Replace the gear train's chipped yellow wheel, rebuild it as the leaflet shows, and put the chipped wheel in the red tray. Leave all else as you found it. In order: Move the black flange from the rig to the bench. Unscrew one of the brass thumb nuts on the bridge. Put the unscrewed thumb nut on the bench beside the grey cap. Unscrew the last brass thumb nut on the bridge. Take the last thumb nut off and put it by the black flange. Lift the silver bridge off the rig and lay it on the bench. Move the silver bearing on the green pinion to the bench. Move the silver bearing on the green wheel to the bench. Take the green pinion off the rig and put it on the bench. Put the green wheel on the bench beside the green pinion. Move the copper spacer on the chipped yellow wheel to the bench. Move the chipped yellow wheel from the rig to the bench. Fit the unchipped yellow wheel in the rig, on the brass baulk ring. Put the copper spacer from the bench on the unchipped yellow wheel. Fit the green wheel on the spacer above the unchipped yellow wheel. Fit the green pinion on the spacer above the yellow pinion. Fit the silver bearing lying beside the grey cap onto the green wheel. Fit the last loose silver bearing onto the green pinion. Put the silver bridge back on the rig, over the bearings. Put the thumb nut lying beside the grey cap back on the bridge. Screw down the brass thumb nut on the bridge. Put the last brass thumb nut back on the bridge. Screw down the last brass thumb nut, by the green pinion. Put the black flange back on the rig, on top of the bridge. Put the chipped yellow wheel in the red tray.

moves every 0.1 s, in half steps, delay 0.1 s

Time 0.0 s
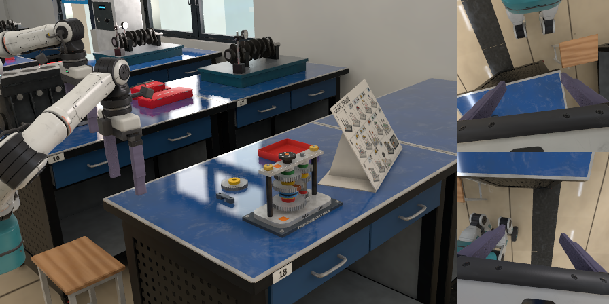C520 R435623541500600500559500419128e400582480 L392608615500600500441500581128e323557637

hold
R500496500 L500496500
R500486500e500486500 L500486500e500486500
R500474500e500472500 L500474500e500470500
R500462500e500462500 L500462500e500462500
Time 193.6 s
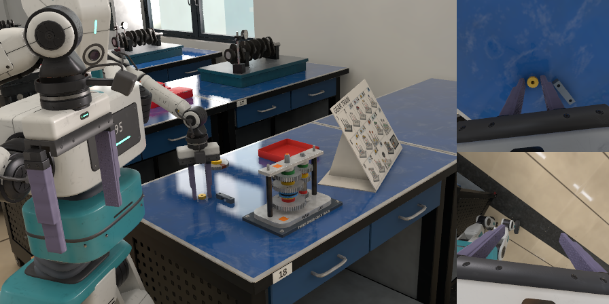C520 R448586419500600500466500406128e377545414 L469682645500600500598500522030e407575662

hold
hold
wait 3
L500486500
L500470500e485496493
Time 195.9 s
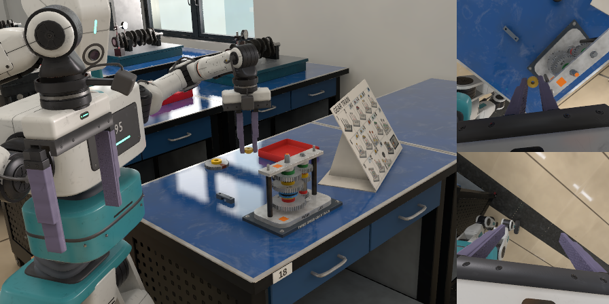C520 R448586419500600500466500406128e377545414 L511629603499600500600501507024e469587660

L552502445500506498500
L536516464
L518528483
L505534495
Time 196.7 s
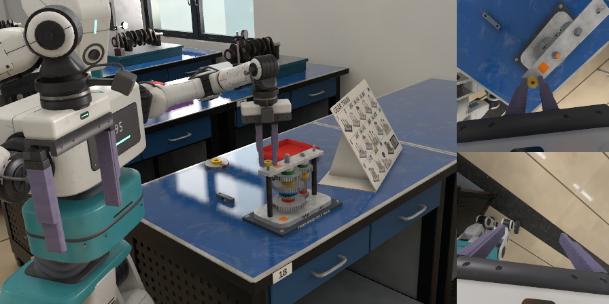C520 R448586420500600500466500406128e377545414 L520637595500600500600500505024e479592653

hold
L498504500
L498508500
L498510498
L500508498500508500500
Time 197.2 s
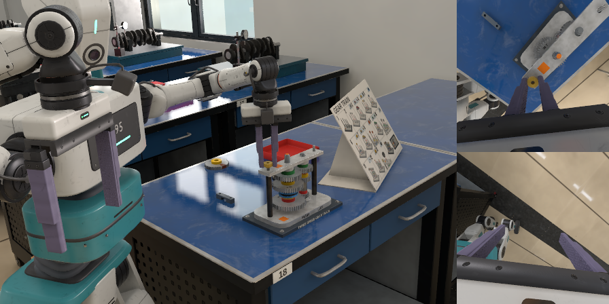C520 R448586420500600500466500406128e377545414 L520638595500600500600500505024e478592654

L498506498500550500500
L498504498500594500500
L498504498500614502500
L498504498500618502500
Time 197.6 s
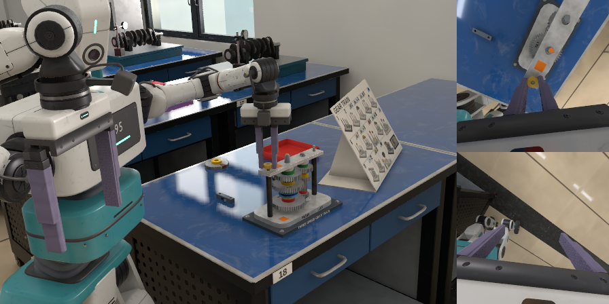C520 R448586420500600500466500406128e377545414 L520638595500600500591500459024e478593654

L498504498500620500500e497496504
L498504498500620500500
L498504498500618502500
L499504496500618502500
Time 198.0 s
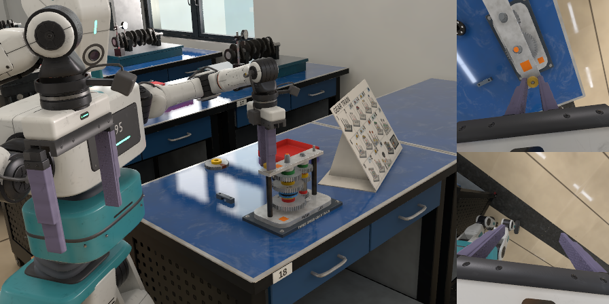C520 R447586420500600500466500406128e377545414 L520638595500600500535500406024e478592654

L501504496500620500500
L499504496500620500500
L499504496500618500500
L499504496500618500500
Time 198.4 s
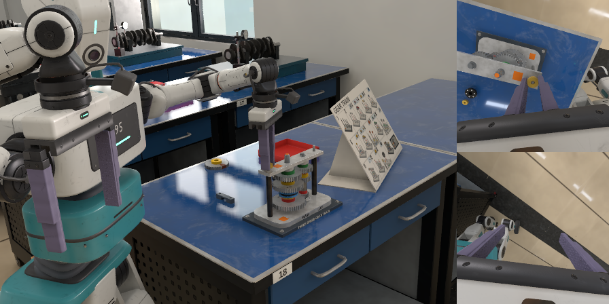C520 R448586420500600500466500406128e377545414 L520638596500600500439500421024e478593654

L499504496500620500500
L499504496500620500500
L499504496500618500500e500498500
L499504496500618500500
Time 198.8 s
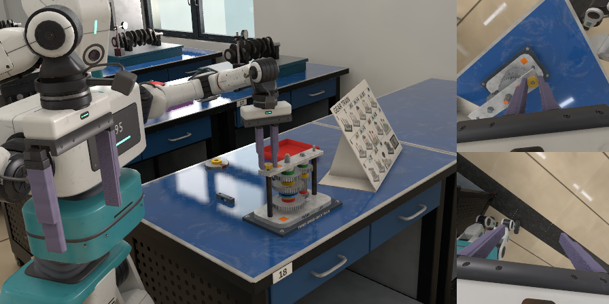C520 R448586420500600500466500406128e377545414 L520638596500600500401500487024e478593654

L499504496500620500500
L499504496500620502500
L497504495500618502500
L497504495500618500500
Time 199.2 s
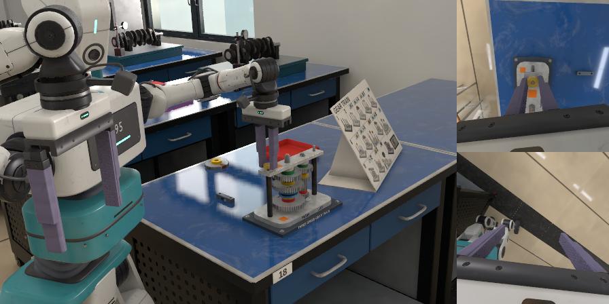C520 R448586420500600500466500406128e377545414 L520639596500600500428500569024e478593654

L497504495500620502500
L497504495500620502500e500496502
L497504495500618500500
L496504497500610500511
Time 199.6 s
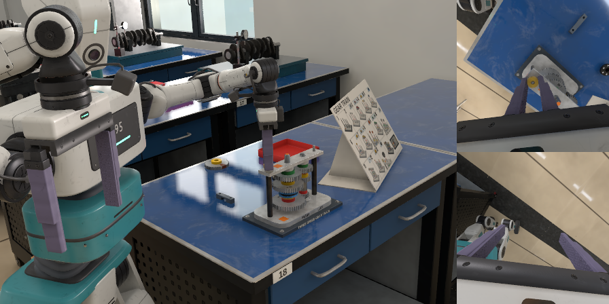C520 R448586420500600500466500406128e377545414 L520639595500600500520500598024e478592654

L496504497500568502500
L496504497502514502500
L498504498502452500500
L502500500500406498500
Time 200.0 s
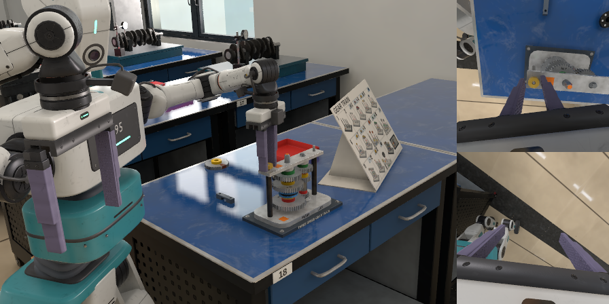C520 R447586419500600500466500406128e377545414 L520639595499600500551500586035e479593653

L502498500500386500500
L500498500500382500500
L500500500500384500500
L500500500500384500500
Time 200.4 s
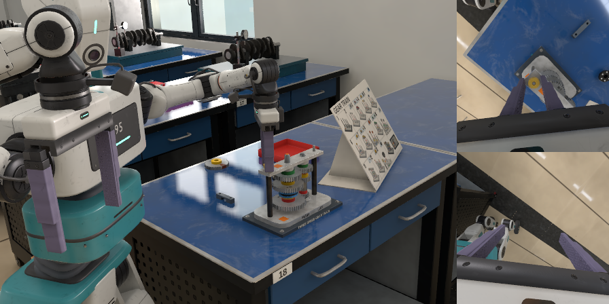C520 R448586419500600500466500406128e377545414 L520639595500600500468500595035e479593653

L500500500500384500500
L500500500500384500500
L500500500500382500500e497494504
L500500500500382500500
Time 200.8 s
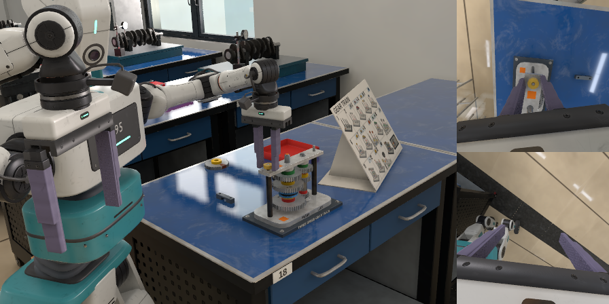C520 R448586419500600500466500406128e377545414 L520639595500600500406499535035e479593653

L500498500500384498500
L500500500500384500500
L500500500500384500500
L500500500500384500500
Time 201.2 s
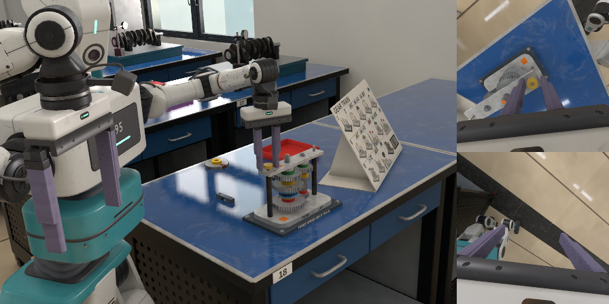C520 R448586419500600500466500406128e377545414 L520639595500600500409500458035e479593654

L500500500500384500500
L500500500500382500500
L500500500500382498500
L500500500500384498500e497490504
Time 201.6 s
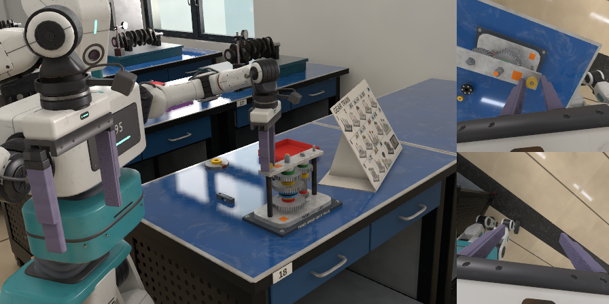C520 R448586419500600500466500406128e377545414 L520639595499600500476500403035e479593654

L500498500500384500500
L500498500500384500500
L500500500500384500500
L500500500500384500500
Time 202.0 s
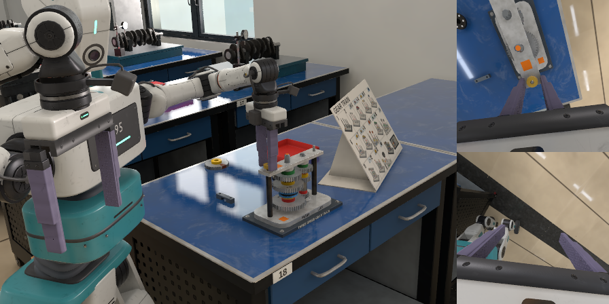C520 R448586419500600500466500406128e377545414 L520639595500600500569500428035e478592654

L500500500500384500500
L500500500500392500478
L500500500500432500500
hold
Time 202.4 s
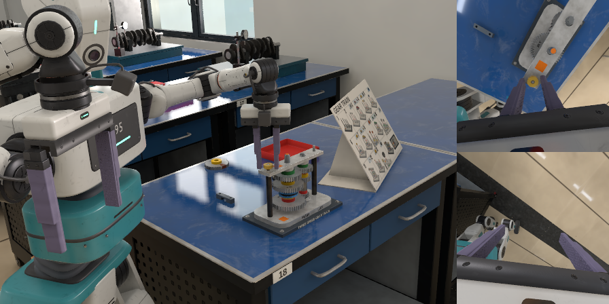C520 R448586419500600500466500406128e377545414 L520639595500600500600500501035e478592654

L498500500500498502500
hold
hold
L498500500500550500500
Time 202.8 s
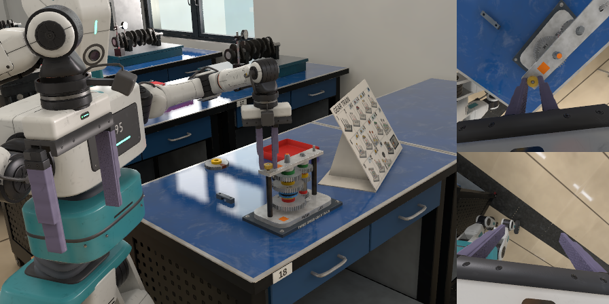C520 R448586420500600500466500406128e377545414 L520639595500600500600500505024e478592654

L498500500500600500500
L500500500500616500500
L500500500500616500500
L500500500500616500500
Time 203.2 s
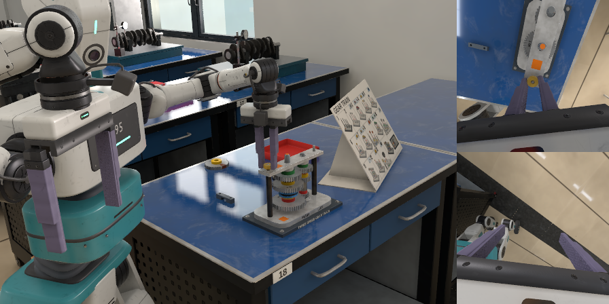C520 R448586420500600500466500406128e377545414 L520639595500600500585500448024e478592654

L500500498500618500500
L502500498500618500500
L502500498500618500500e502496498
L503500496500616500500
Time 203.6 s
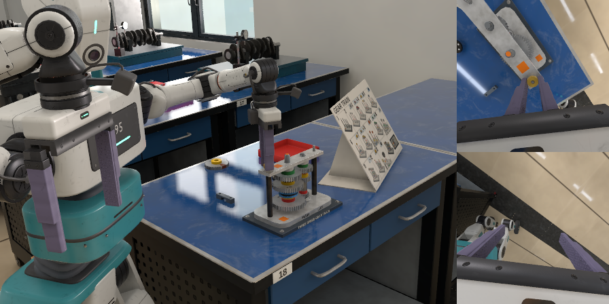C520 R447586420500600500466500406128e377545414 L520639595500600500501500400024e478592654

L503500496500616500500
L503500495498618500500
L501500494498618500500
L501500494498618500500
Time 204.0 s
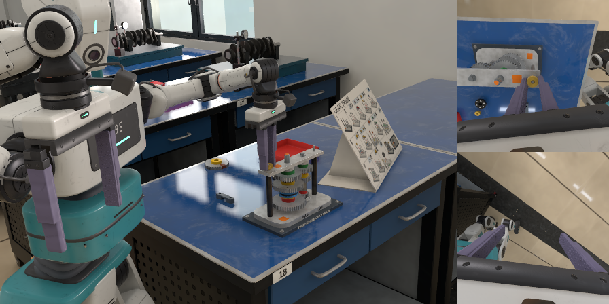C520 R448586420500600500466500406128e377545414 L520639596499600501430500428024e478592654

L501500494498618500500
L500500492498618500500
L500500492498618502500
L498500491498618502500e500492502
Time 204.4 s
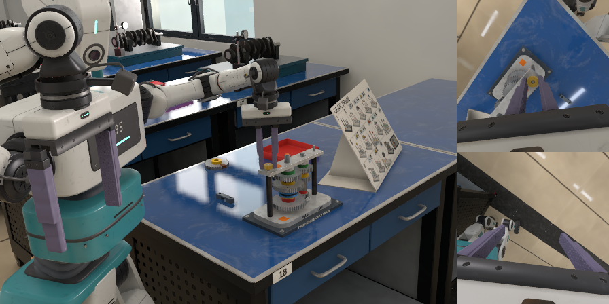C520 R448586420500600500466500406128e377545414 L520639596500600501402500521024e478593654

L497500493498618502500e498496502
L497500493498618502500
L495500493500618502500
L495500493500618502500
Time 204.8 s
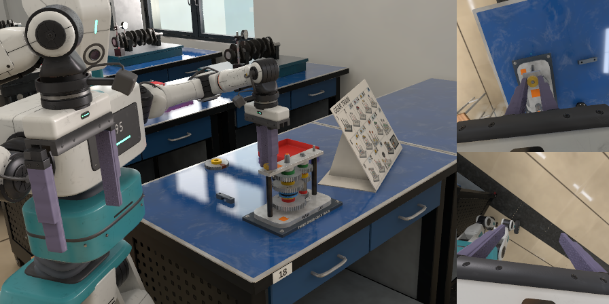C520 R448586420500600500466500406128e377545414 L521639596501600500455500589024e478593654

L495500495500618502500
L495500495500618502500
L495500497500608502512
L495500497500566502500
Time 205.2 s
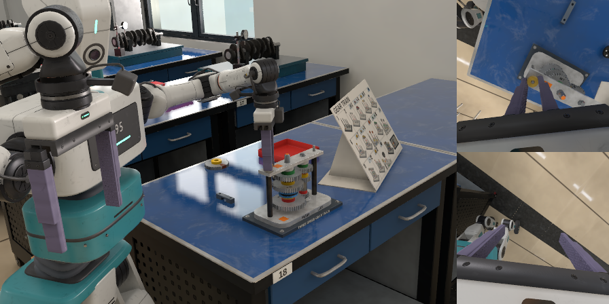C520 R448586420500600500466500406128e377545414 L521639595501600500541500591024e478593654

L495500497500512502500
L496500499500452502500
L496500499500404502500e500492502
L500500500500384500500
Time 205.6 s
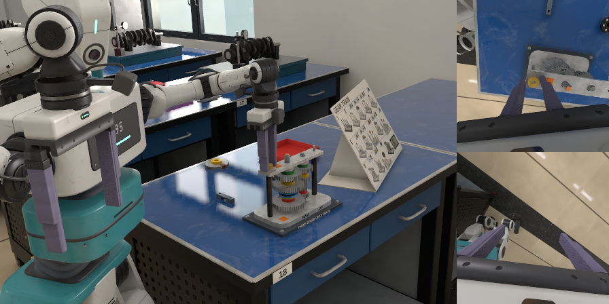C520 R447586419500600500466500406128e377545414 L520639595500600500534500594036e478593654

L500500500500384500500
L500500500500384502500
L500500500500382500500
L500500500500382500500
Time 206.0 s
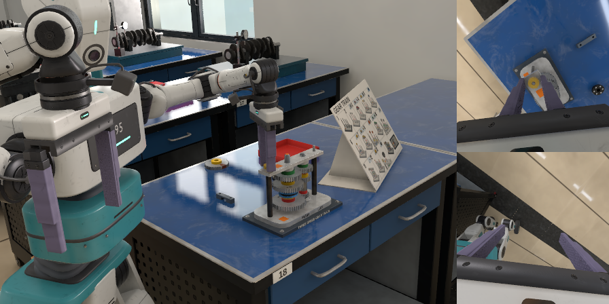C520 R448586419500600500466500406128e377545414 L520639595500600500448500585036e478593654

L500500500500384500500
L500500500500384500500
L500500500500384500500
L500500500500384500500
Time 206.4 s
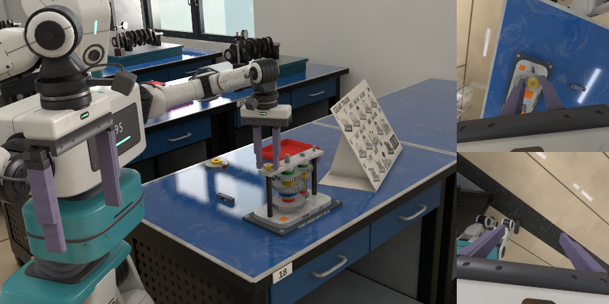C520 R448586419500600500466500406128e377545414 L520639595500600500401500513036e479593654

L500500500500384500500
L500500500500384500500
L500500500500382500500e497492504
L500500500500382498500
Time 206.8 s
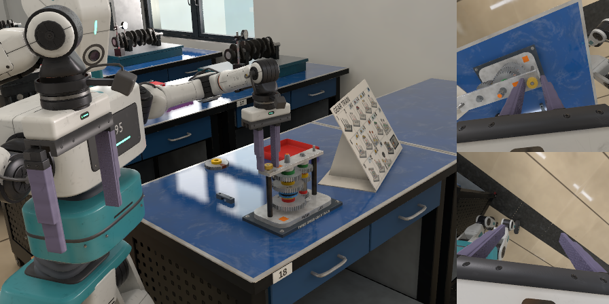C520 R448586419500600500466500406128e377545414 L520639595499600500420500439036e479593653

L500500500500384498500
L500500500500384500500
L500500500500384500500
L500500500500384500500
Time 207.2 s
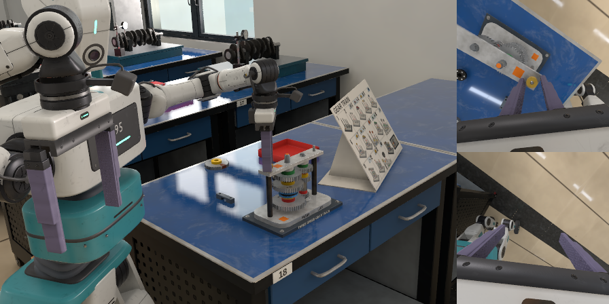C520 R448586419500600500466500406128e377545414 L520639595500600500509500400036e478592654

L500500500500384500500
L500500500500384500500
L500500500500384500500
L500500500500382500500
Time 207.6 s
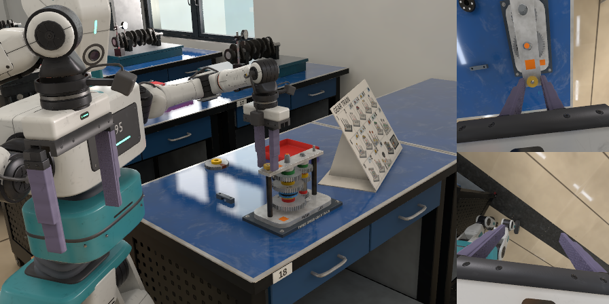C520 R448586419500600500466500406128e377545414 L520639595500600500583500444036e478592654

L500500500500390500477
L500500500500434500500
L500500500500478500500
hold
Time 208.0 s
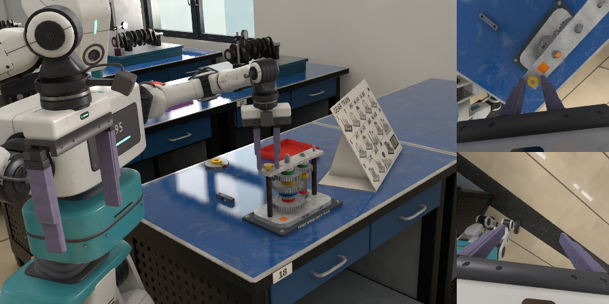C520 R448586419500600500466500406128e377545414 L520639595500600500600500504036e478593654

hold
hold
hold
hold
L498500500500550500500
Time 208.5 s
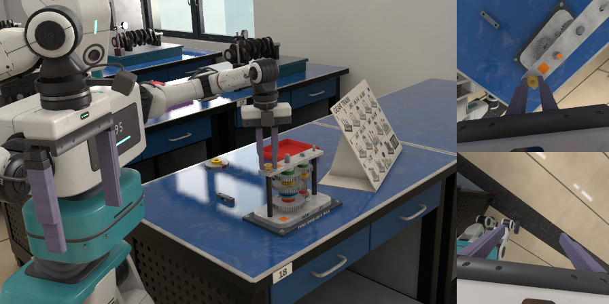C520 R448586419500600500466500406128e377545414 L520639595500600500600500505024e478593654

L498500500500600500500
L498500500500616500500e500494500
L500500500500616500500
L500500500500616500500
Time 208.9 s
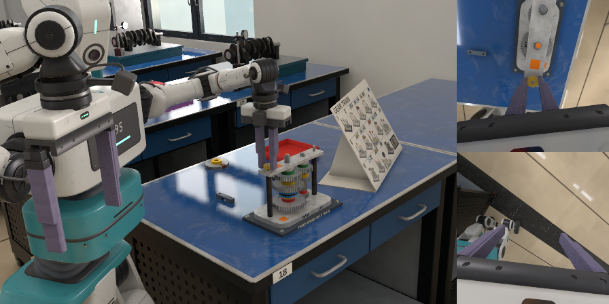C520 R448586420500600500466500406128e377545414 L520639595500600500572500430024e478592654

L500500498500618500500
L502500498500618500500
L502500498500616500500
L503500496500616500500
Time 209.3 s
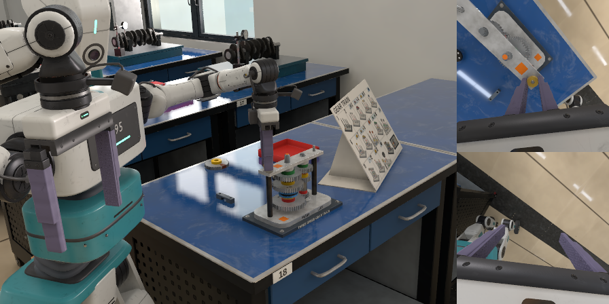C520 R447586420500600500466500406128e377545414 L520639595500600500491500400024e478592654

L503500496500618500500
L501500496500618500500
L501500494498618500500
L501500494498618500500e500492502
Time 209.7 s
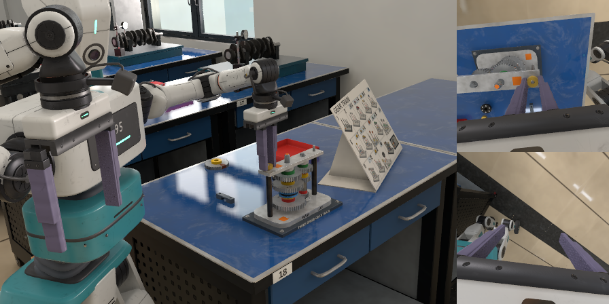C520 R448586420500600500466500406128e377545414 L520639596500600501416500445024e478593654

L501500494498618500500
L500500492498618500500
L500500492498618500500
L498500491498618502500
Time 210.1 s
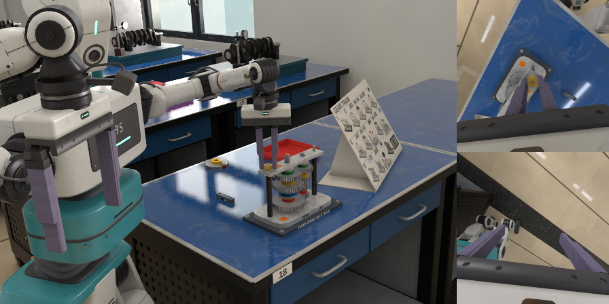C520 R448586420500600500466500406128e377545414 L520639596500600501402500521024e478592654

L497500493498618502500
L497500493498618502500
L495500493500618502500
L495500493500618502500
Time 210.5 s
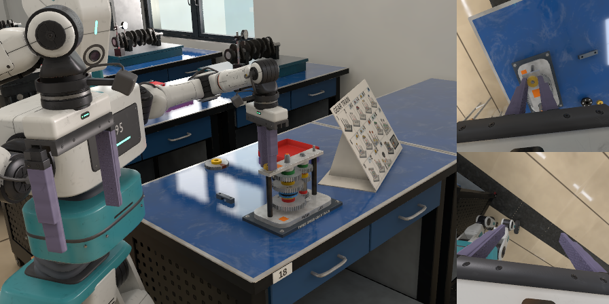C520 R448586420500600500466500406128e377545414 L521639596501600500465500594024e478593654

L495500495500618502500
L495500495500618502500
L495500497500608502512
L495500497500566502500
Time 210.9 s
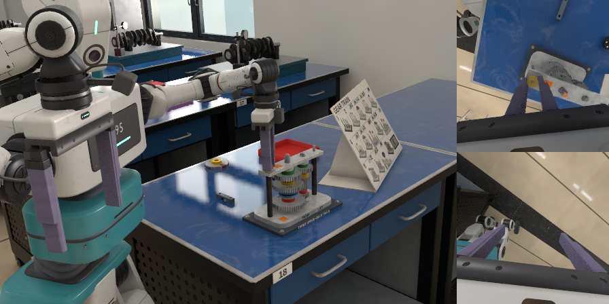C520 R448586420500600500466500406128e377545414 L521639595501600500549500587024e478593654

L495500497502512502500
L496500499500452502500
L496500499500404502500e497494504
L500500500500384500500
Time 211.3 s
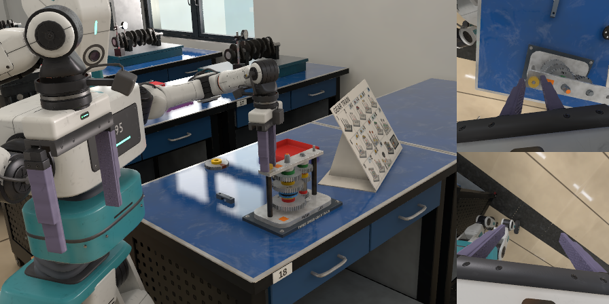C520 R447586419500600500466500406128e377545414 L520639595500600500523500597036e478593654

L500500500500384500500
L500502500500384500500
L500500500500382500500
L500500500500382500500
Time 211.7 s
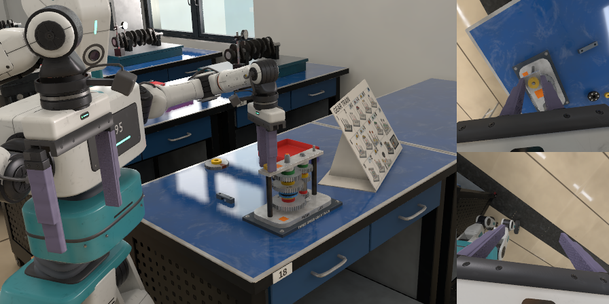C520 R448586419500600500466500406128e377545414 L520639595500600500438500579036e478593654

L500500500500384500500
L500500500500384500500
L500500500500384500500
L500500500498384500500
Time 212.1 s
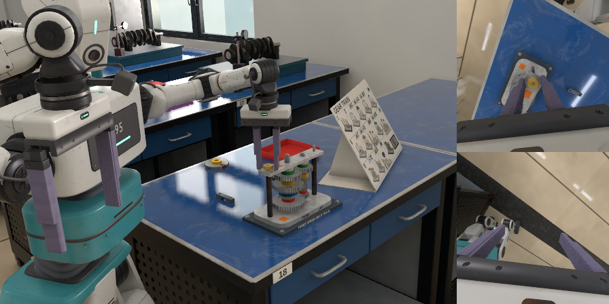C520 R448586419500600500466500406128e377545414 L520639595500600501400500502036e479593653

L500500500498384500500e498492502
L500500500500384500500
L500500500500382500500
L500500500500382500500
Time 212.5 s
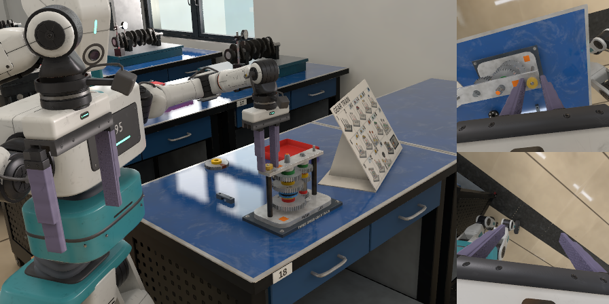C520 R448586419500600500466500406128e377545414 L520639595500600500436500423036e478592654

L500500500500384500500
L500500500500384500500
L500500500500384500500
L500500500500384500500
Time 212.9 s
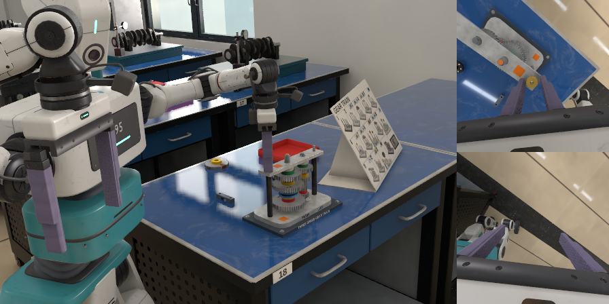C520 R448586419500600500466500406128e377545414 L520639595500600500520500402036e478593654

L500500500500384500500
L500500500500384500500
L500500500500384500500e500496500
L500500500500382500500
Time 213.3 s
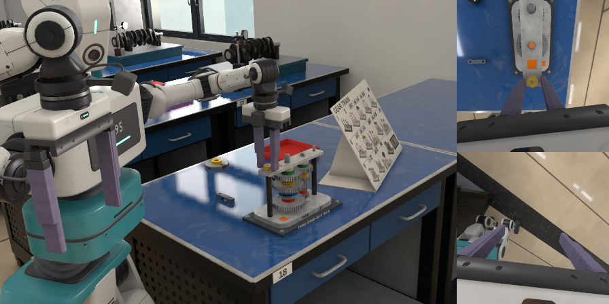C520 R448586419500600500466500406128e377545414 L520639595500600500583500444036e478593654

L500498500500390500477
L500500500500434500500
L500500500500478502500
hold
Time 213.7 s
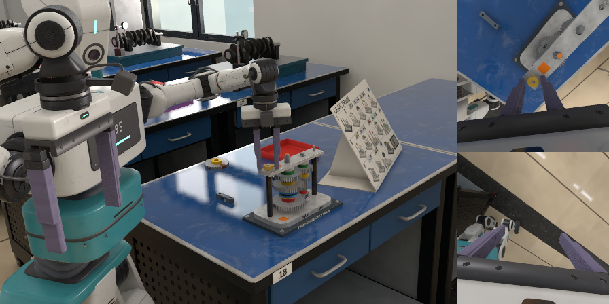C520 R448586419500600500466500406128e377545414 L520639595500600500600500505036e478592654

hold
hold
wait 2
L498500500500550500500
L498500500500600500500
